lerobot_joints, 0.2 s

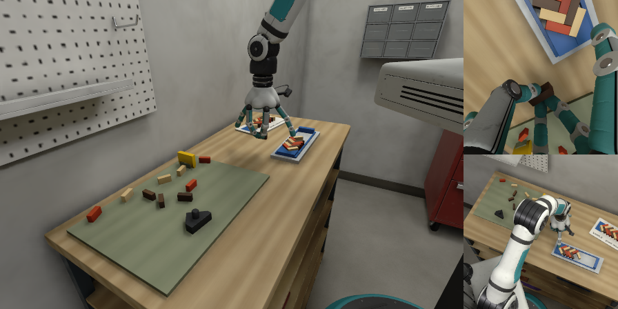R joints -42 44 103 1 33 -101, 452 353 909, 0 1 -100, -79 61 1, 10, tips 0 -13 147, 94 -31 142, 7 10 147, -8 11 147, -98 -32 141. Torso joints 785. Base. Camera -266 585 1207, 88 -16 -45, -20 -98 -3
{"j1.pos": -41.7, "j2.pos": 43.6, "j3.pos": 103.5, "j4.pos": 0.9, "j5.pos": 32.6, "j6.pos": -101.3, "grip.pos": 6, "thumb_x.pos": 0.0, "thumb_y.pos": -13.3, "thumb_z.pos": 146.7, "index_x.pos": 94.4, "index_y.pos": -30.8, "index_z.pos": 142.4, "middle_x.pos": 6.9, "middle_y.pos": 10.4, "middle_z.pos": 147.1, "ring_x.pos": -7.7, "ring_y.pos": 10.5, "ring_z.pos": 146.9, "little_x.pos": -98.4, "little_y.pos": -32.0, "little_z.pos": 140.7, "t1.pos": 784.6, "forward.pos": 0.0, "left.pos": 0.0, "turn_left.pos": 0.0}

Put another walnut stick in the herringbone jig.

{"j1.pos": -35.0, "j2.pos": 42.6, "j3.pos": 105.7, "j4.pos": 0.1, "j5.pos": 31.8, "j6.pos": -91.4, "grip.pos": 0, "thumb_x.pos": 0.0, "thumb_y.pos": -6.7, "thumb_z.pos": 143.2, "index_x.pos": 93.7, "index_y.pos": -30.5, "index_z.pos": 142.7, "middle_x.pos": 4.1, "middle_y.pos": 4.8, "middle_z.pos": 144.2, "ring_x.pos": -4.7, "ring_y.pos": 6.0, "ring_z.pos": 143.9, "little_x.pos": -97.5, "little_y.pos": -31.5, "little_z.pos": 141.1, "t1.pos": 784.6, "forward.pos": -0.2, "left.pos": 0.2, "turn_left.pos": 0.0}
